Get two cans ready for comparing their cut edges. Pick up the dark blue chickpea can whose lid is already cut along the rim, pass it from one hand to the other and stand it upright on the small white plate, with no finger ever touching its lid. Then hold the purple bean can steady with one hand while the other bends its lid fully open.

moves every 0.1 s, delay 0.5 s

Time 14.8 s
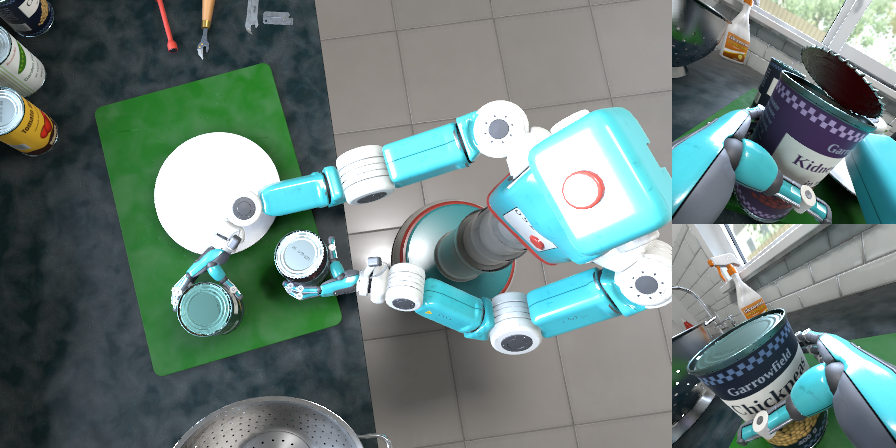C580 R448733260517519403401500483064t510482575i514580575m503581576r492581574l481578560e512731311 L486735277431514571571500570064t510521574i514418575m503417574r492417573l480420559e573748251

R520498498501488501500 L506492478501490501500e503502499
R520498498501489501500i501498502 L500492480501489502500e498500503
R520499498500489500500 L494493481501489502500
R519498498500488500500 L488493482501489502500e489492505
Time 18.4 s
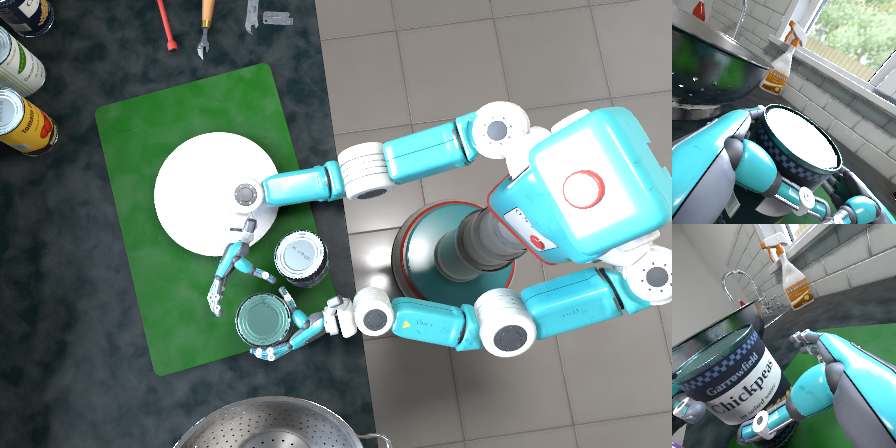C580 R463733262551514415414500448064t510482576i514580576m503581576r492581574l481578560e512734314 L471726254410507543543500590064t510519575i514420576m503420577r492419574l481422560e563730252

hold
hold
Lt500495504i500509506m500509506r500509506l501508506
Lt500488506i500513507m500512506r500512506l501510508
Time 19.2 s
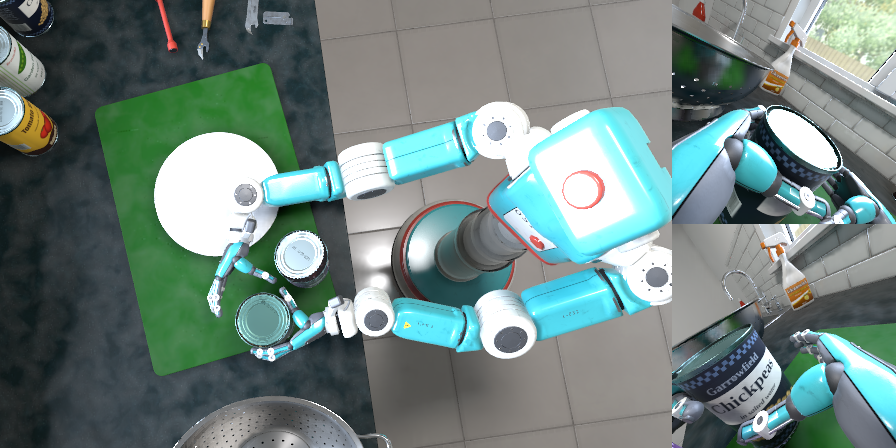C580 R463733262551514415414500448064t510482576i514580576m503581576r492581574l481578560e512735314 L471726254410507543543500590064t510519575i514420576m503420577r492419574l481422560e564730252

Lt501483505i500507502m500501500r500499500l500497498
Lt502484505l500498499
Lr500501500l500501500
hold
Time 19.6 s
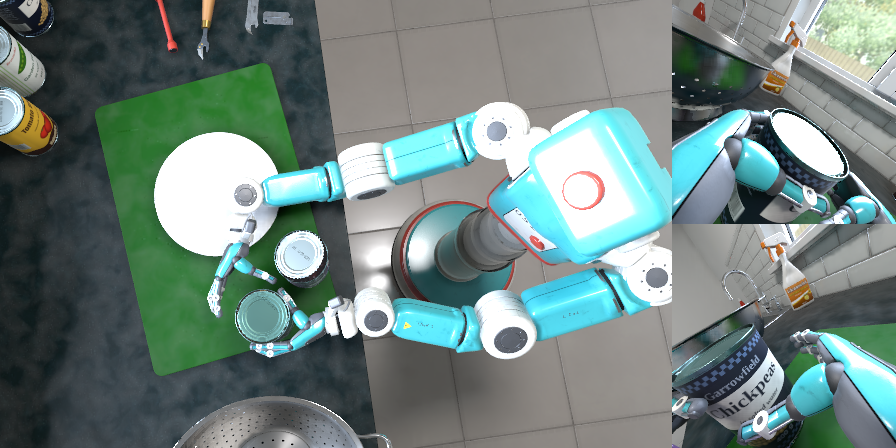C580 R463733262551514415414500448064t510482576i514580576m503581576r492581574l481578560e512735314 L471726254410507543543500590064t510517577i514425580m503428582r492429579l481433568e564730252

hold
L504497500t502484505l500497498
L504494500
L503492500
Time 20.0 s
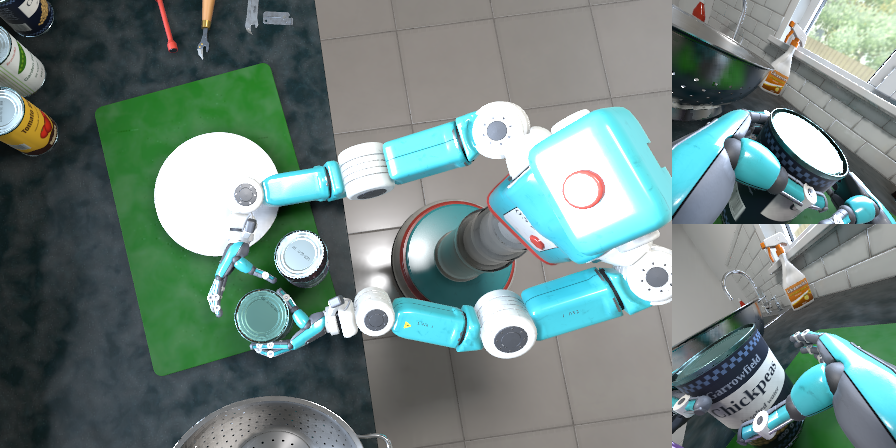C580 R463733262551514415414500448064t510482576i514580576m503581576r492581574l481578560e512734314 L471726254410507543543500590064t509514578i514425580m503427581r492427579l481431567e564730252

L504491501t504484505e498491499
Le498492499
Lt506485505i500506502
hold
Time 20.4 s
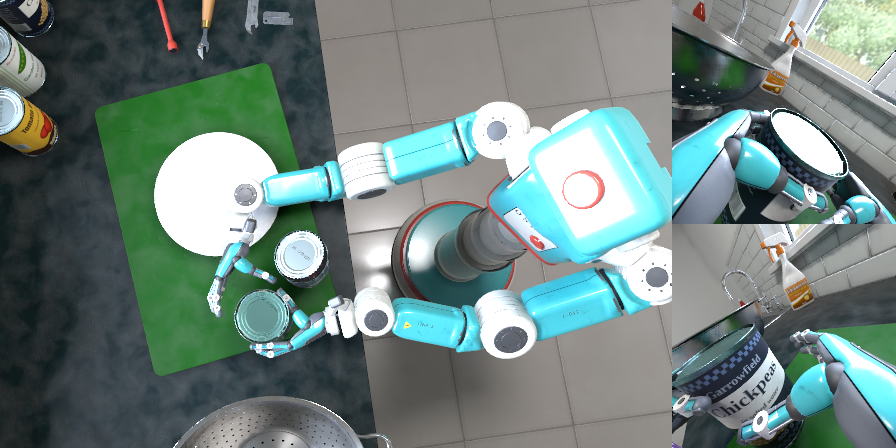C580 R463733262551514415414500448064t510482576i514580576m503581576r492581574l481578560e512734314 L471726254410507543543500590064t509515578i514425580m503427581r492428579l481431567e564730252

hold
L504497500500500502500
L504495500501500504500
L504495500502500505500
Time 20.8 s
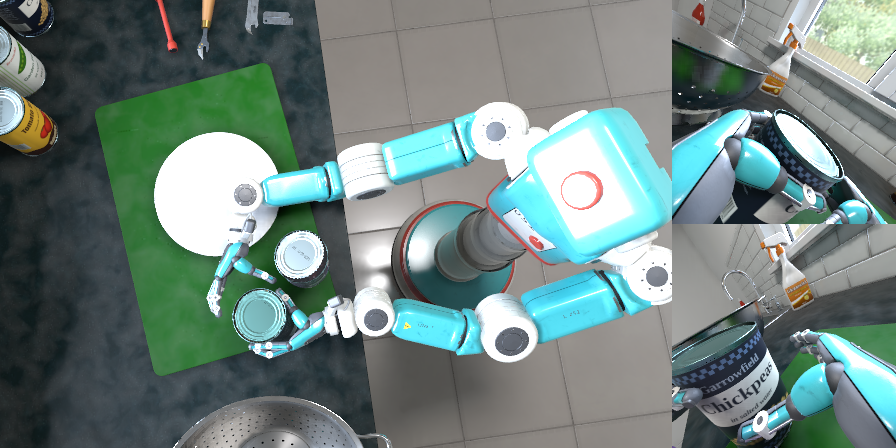C580 R463733262551514415414500448064t510482576i514580576m503581576r492581574l481578560e512735314 L471724254410507543543500590064t508514578i514425580m502427581r491427579l481429566e564728250

L504495501502500504500e498496503
L504495501
L505496500501500501500
Li501505502m500502501
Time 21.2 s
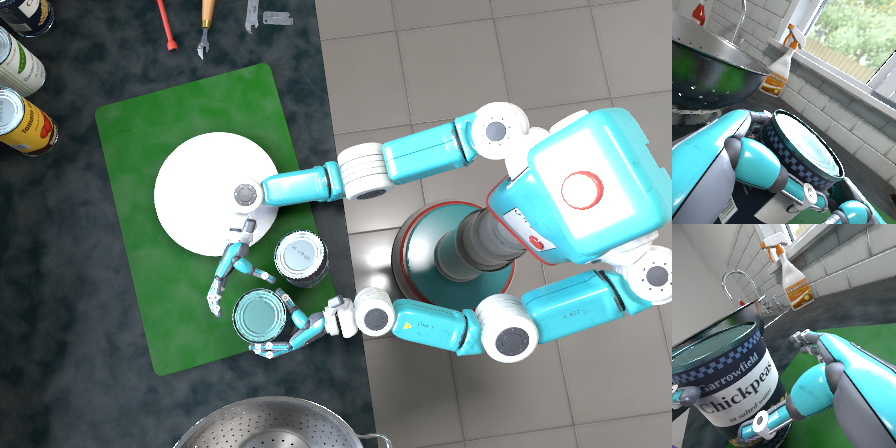C580 R463733262551514415414500448064t510482576i514580576m503581576r492581574l481578560e512735314 L471724254410506543543500590064t509514578i513425580m502427581r491428579l481429566e564728250

hold
hold
R505493501499500499500 L504495501
R506487501499500498500 L504491501500499501500
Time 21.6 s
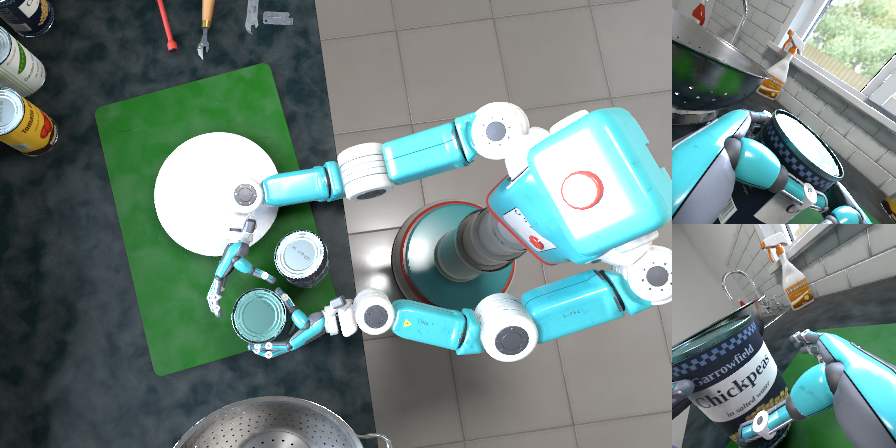C580 R463733262551514415414500448064t510482576i514580576m503581576r492581574l481578560e512735314 L471722254410501543543500590064t509514578i513425579m502427581r491428579l481429566e563728251

R506484502499499498500 L504488500
R506484502498499497500 L504487500500499501500e498489501
R506484502498499497500 L504486500500499501500t505486504i501506502m500502500r500502501e498488501
R506485502498499497500 L504485500501499502500e498488502
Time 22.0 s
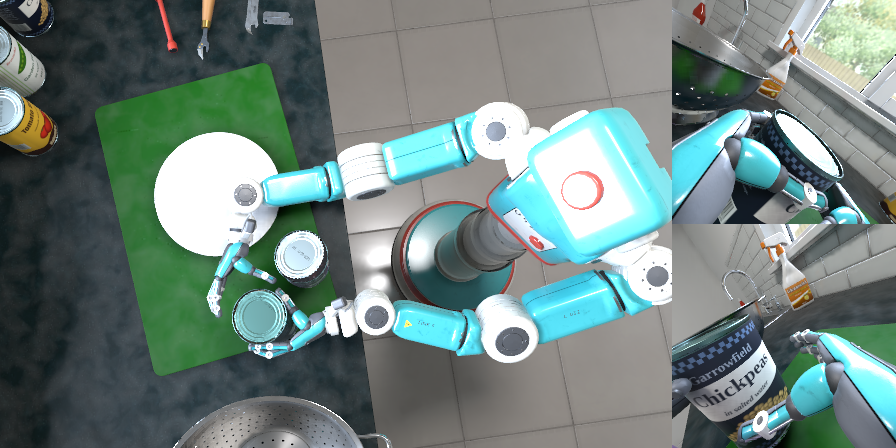C580 R463733262551514415414500448064t510482576i514580576m503581576r492581574l481578560e512735314 L471722254410500543543500590064t509514578i513424579m502427581r491428579l481429566e564728250

R506485502498499497500 L505485501e497490502
R506485502498499497500 L505485501501499501500t504486505r500503501e497491503
R506484502498499498500 L504487500500499501500t503484505i501506503m500502501r500504501e498491504
R505485502498499498500 L504489500500499501500
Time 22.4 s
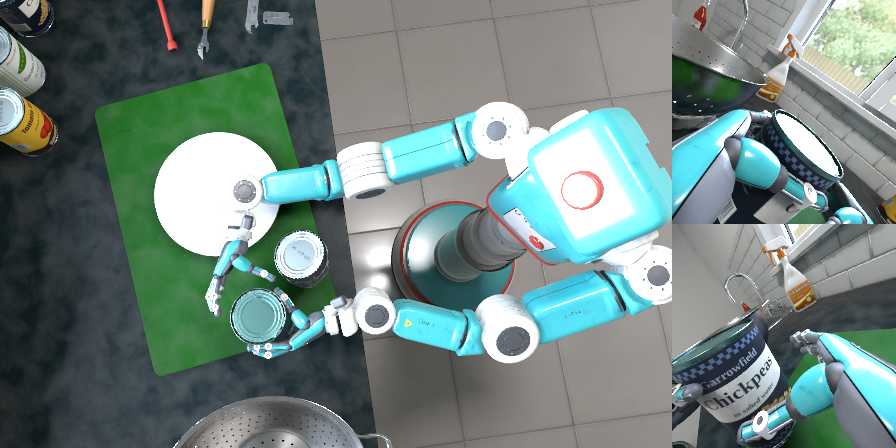C580 R463727262553510416415502447064t510482576i514580576m503581576r492581574l481578560e512734314 L471718254409499542542500591064t509514578i513424579m502427581r491427579l481429566e563726250

R505491501 L504493501
R505496501500500499500 Lt503482505i502507503m500504501
hold
Lt503480505i501508503m501506501r501505502
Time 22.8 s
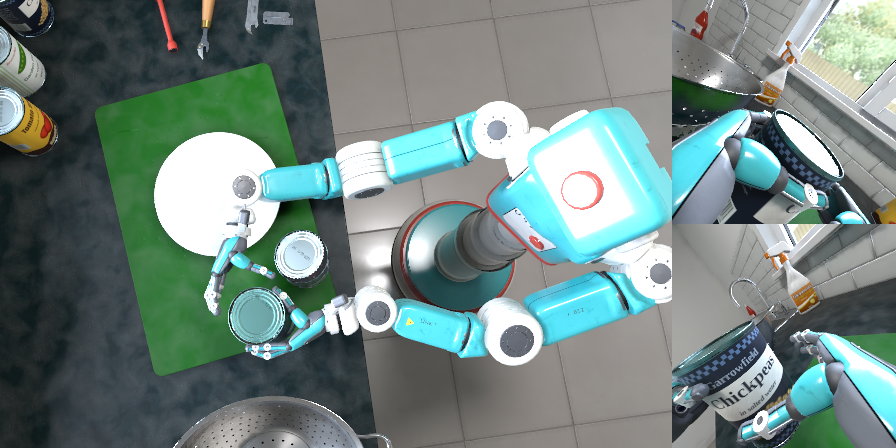C580 R464721263554505416416504446064t510482576i514580576m503581576r492581574l481578560e511732314 L471713254409497541541500591064t510514578i513425579m502427581r491428579l481429566e563722249

Lt503479505i501509503
Lt503477505i500510503m501507501r501507502
R505499500t500498499i500502499m500501499r500502499l500501499 Lt503476505m501508501r501509502l500501501
R508499495499498499500
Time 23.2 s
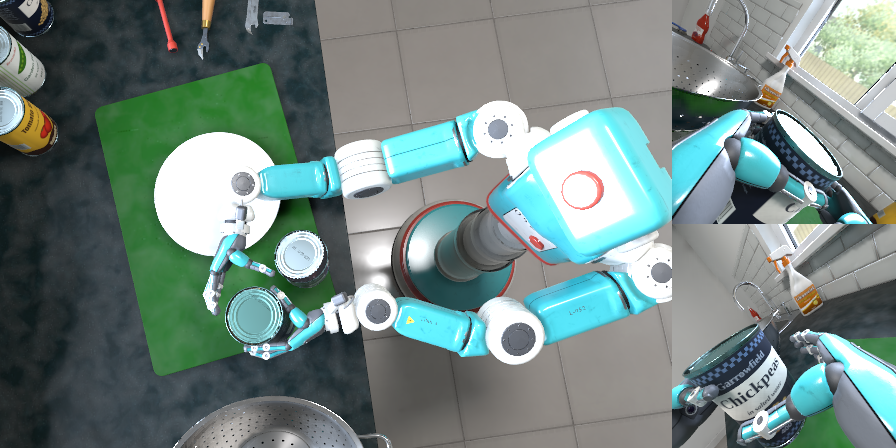C580 R464718263555503417417505445064t510482576i514580576m503581576r492581574l481578560e511731314 L471710254408496540540500592064t510513579i513425580m501427581r491428579l481429566e563720250

R511499491499496499500t500501500i501500500m500499500r500499500l500499500 Lt502474504i500510503m501509501
R513499489499496498500t500501500i500499500r500499500l500499501 Lt502472504i501511503r501509502
R513499489499496498500m500499501 Lt502471504i501512504m501510501l500502501
R512499491 Lt501470504r501510502
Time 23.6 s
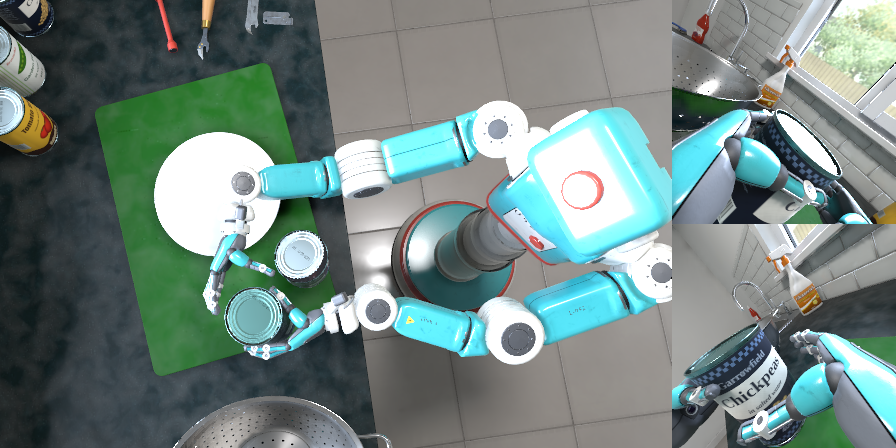C580 R464718263555503417417506445064t510482576i514580576m503581576r492581574l481578560e511731314 L471710254408496540540500592064t510512579i514426580m502427581r491427579l481429566e563720250

R511499492 Lt501468504i500513504m501511502
R511499493 Lt501467503i500514504m501511501l500501500
R510499494 Lt502465503
R508499497
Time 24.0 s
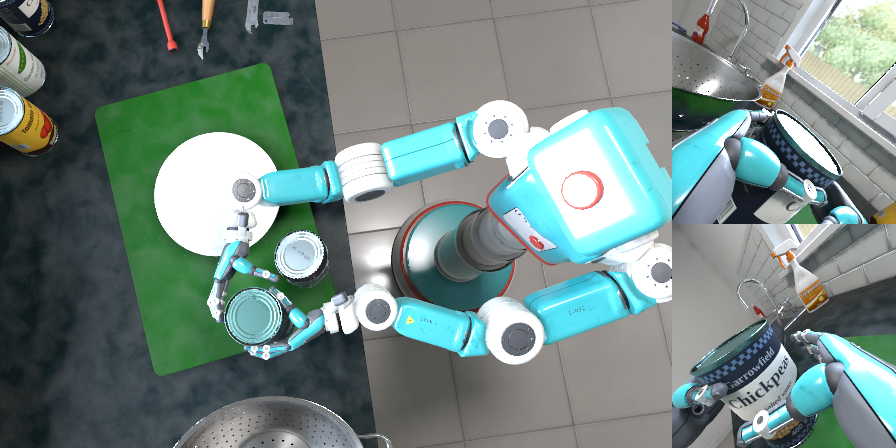C580 R466717260558501419419507442064t510481575i514581576m503581576r492581574l481578560e511731312 L471710254408496540540500592064t510512580i513427580m502427581r491428579l481429566e563720250

R505499499
Rt500500501
Lt501466503m502512501r502511503l499501501
Rt500501501
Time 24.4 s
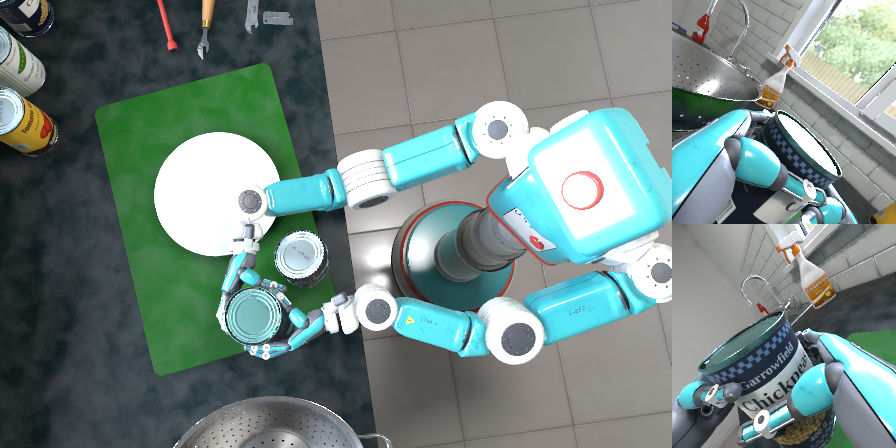C580 R469717256560500420420507440064t510481575i514580575m503580577r492581574l481578560e513733310 L471710254408497540540500592064t509512579i513427580m501427581r490428579l481430566e563720250

hold
Ri500495504m500494504r500494504l501495504 Lr502513503
Ri500489507m500488506r500488507l501490508
Ri500487507m500487506r500488506l500490508
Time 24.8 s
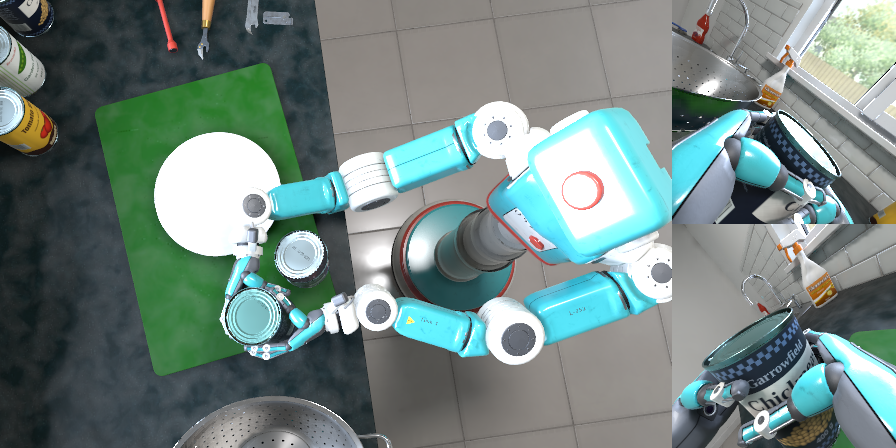C580 R470718255560500420420507440064t510481575i514580575m503580577r492581574l481578560e513733309 L471710254408497540540500592064t510511580i513427580m501427581r490428579l481430566e563720250

Ri500497501m500493502r500491503
Rt500510504i500491503m500501498r500501500l500498501 Lt501466503i500512503l499502502
Rt499510504i501491503m500502498
Rt498509504i501490504l500501499
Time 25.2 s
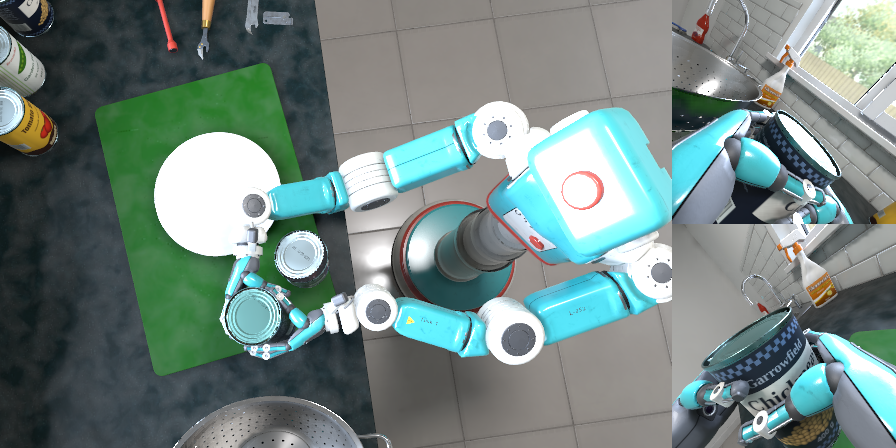C580 R470718255560500420420507440064t509482576i514580576m503579577r492580574l481577561e513733309 L471710254408497540540500592064t509511580i514427580m502427581r491428580l481429566e563720250

R506498500500499500500t499504502m500499501r500498501 Lt499466503r502511502l500505503
hold
Rr500497501l500502499
hold
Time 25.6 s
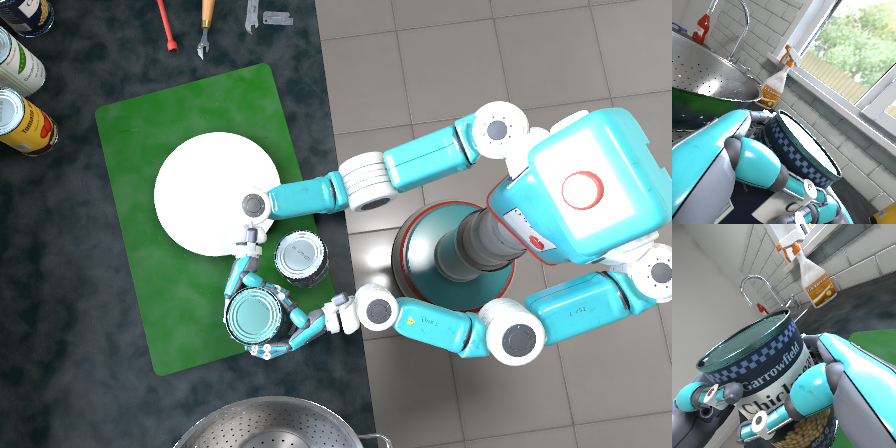C580 R470718255560500420420507440064t510482576i513578578m502573581r491572579l481568568e513733309 L471710254408497540540500592064t510512579i514427581m502428581r491428580l481429566e563720249

hold
L503499501t498483504i500505502m501505501r501505501l501502501
Lt499500500i500501500m500501500r500500501l500499500
Lt500502499i500498499m500498499r500498499
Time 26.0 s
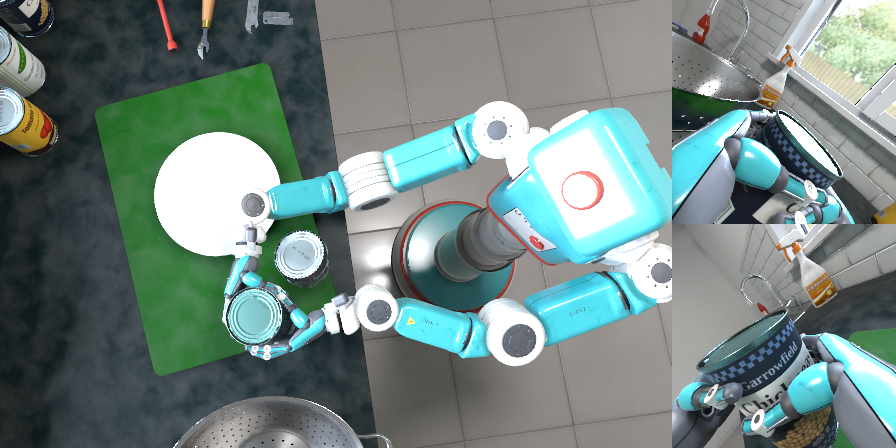C580 R470718255560499420420508440064t509485578i514578578m502574581r491573579l481569567e513733309 L471710254408497540540500592064t510513579i514428581m502428581r491429580l480430567e563720249

Lt500504497i500496497m500496497r500496498l500498499
Rt501503501m500499500r500497501l500499501 Lt500506495i500490493m501490493r501490493l500492493
Lt500509492i500490493m501490493r501489492l500491491
Lt497507493i500493496m501493496l501493493
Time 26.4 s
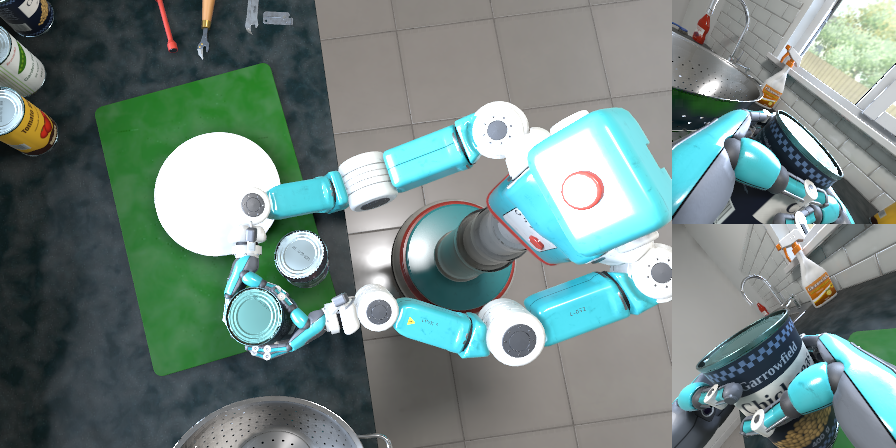C580 R470718255560499420420507440064t509485578i514578578m502574581r491572580l481571566e513733309 L471710254408497540540500592064t511513579i514428581m502428581r491429580l480430567e563720249

Lt497504495
Ri500493503l500499501 L509499498t497501498m500499500l500498498
L519499494t498500499e509502480
L526500490t500499500
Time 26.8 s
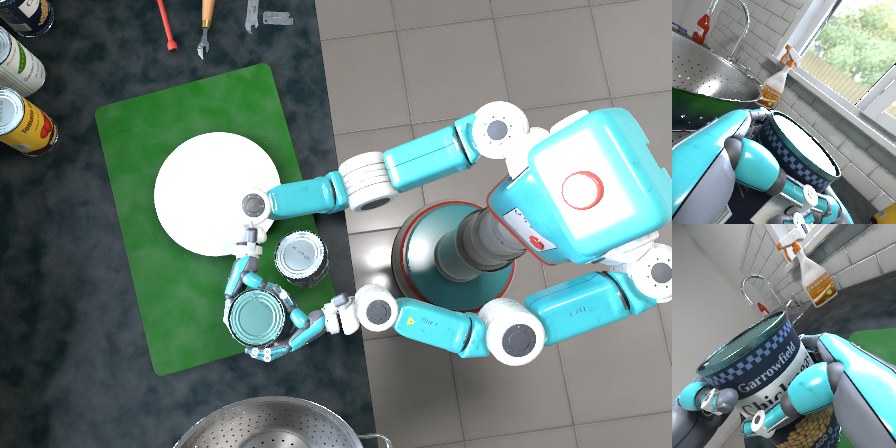C580 R470718255560499420421508440064t508485578i514576579m502573581r491572580l481571566e513733309 L471710254408497540540500592064t511518576i513423577m502423578r491424578l480426564e563720249

Rt504504502i501495502r501497501l500498501 L528500489t502498502
L523500492
L513499497t502498503
Rl499501499
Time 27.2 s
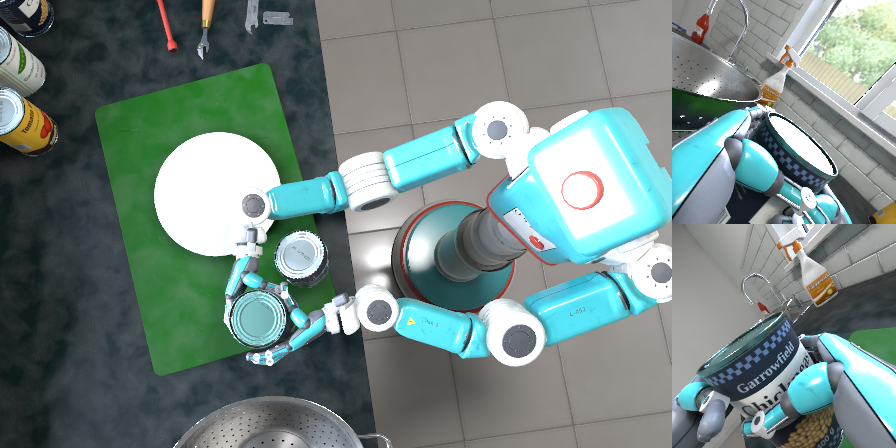C580 R470718255561499421421508439064t508485577i513576579m502573581r491571580l481570567e513733309 L472710254408496540540500592064t508525570i513416573m503416574r492416571l481420558e563720248

hold
hold
Rl501502499
Rt504506502i500494502m500499500
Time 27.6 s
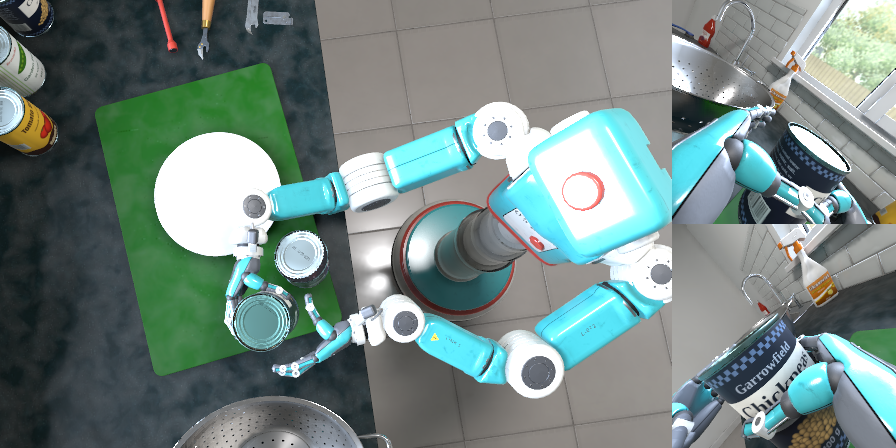C580 R471718255561500420421507439064t508485577i513575580m502573581r491571580l481569567e513733309 L481710249408496540540500592064t509523571i513416573m502416574r492416571l480419557e570723237

R501498504499502501500 L506501501499501499500e500503500
R496498510497505501500t504508503i500493502m500498500r501496501l500499501 L511503503498503497500e504507496
R492498515496508501500t504509503i501492502l500498501 L514504505497505496500e507506493
R490498519495510501500t504510503m500498500 L516503505497505495500
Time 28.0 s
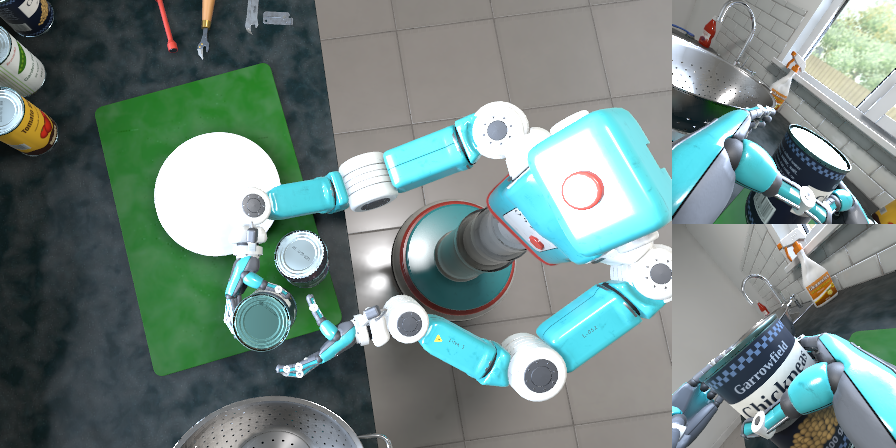C580 R470718255561500420421507440064t508485577i513575580m502573581r491571580l481570567e513733309 L482710250408496540540500592064t510522573i513416573m502416574r492416571l480419557e570723236

R489498522495511501500t503512504i501491503m500497501 L516504505497505495500
R488499524494512502500 L516504505497505495500
R488500525494511502500t502514504i501490503m500496501r501495501l500501499 L515504506497506495500
R488501526495511501500t503516505i500490503 L515504505497506495500
